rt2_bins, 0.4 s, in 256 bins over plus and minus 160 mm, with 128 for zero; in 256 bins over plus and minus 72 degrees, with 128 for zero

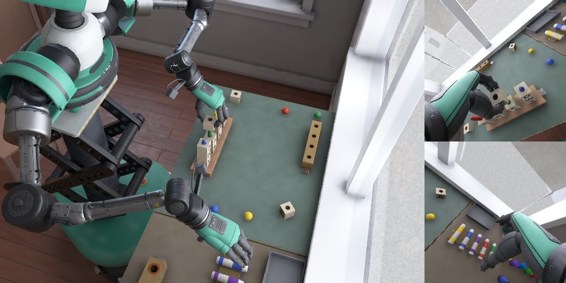R 602 -358 193, 0 -1 -100, 100 0 0, 96, tips 15 -12 123, 21 106 124, 4 106 125, -13 107 122, -28 104 102. L 437 41 164, 0 -1 -100, -100 0 0, 29, tips 15 -23 124, 24 -67 126, 6 -68 125, -10 -42 56, -22 -42 51. Base. Camera 708 -805 1157, -19 60 -78, 95 31 1

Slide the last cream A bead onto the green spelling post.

0 128 128 128 128 128 128 0 128 128 128 128 128 128 128 128 128 128 128 128 128 128 128 128 129 103 128 128 128 217 128 128 128 128 128 128 128 128 128 128 128 128 128 128 128 128 128 128
